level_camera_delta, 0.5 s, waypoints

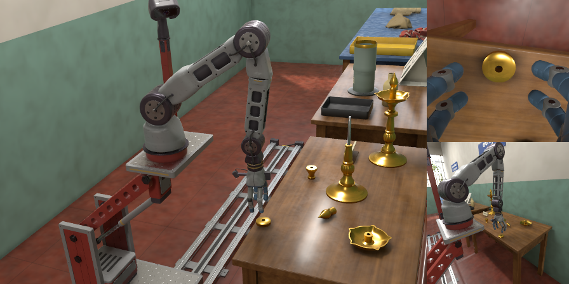R 102 1012 1648, 5 100 -2, 26 0 97, 72, tips 19 -44 147, 18 44 147, -18 43 147, -18 -44 147. Base. Camera 1844, -3 41 91, 100 7 0

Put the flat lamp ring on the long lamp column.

R516575497500500500501t500500500i500500500m500500500r500499500 B500500500
